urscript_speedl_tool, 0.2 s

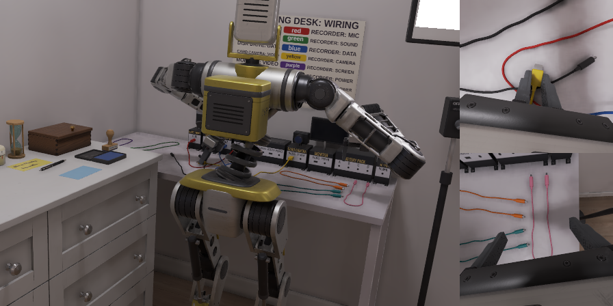R 506 463 1738, 10 88 46, 98 0 -21, 110. L -67 588 2004, -40 91 15, 36 0 93, 18. Base. Camera 1346, 2 26 96, 100 -8 0

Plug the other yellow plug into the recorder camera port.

speedl(in_tool([0.000, 0.000, 0.000, 0.00, 0.00, 0.00]), a=5) # right
rq_move(0) # right
speedl(in_tool([-0.033, -0.001, -0.108, -0.15, -0.01, 0.33]), a=5) # left
rq_move(255) # left
set_base([0.000, 0.000, 0.00])
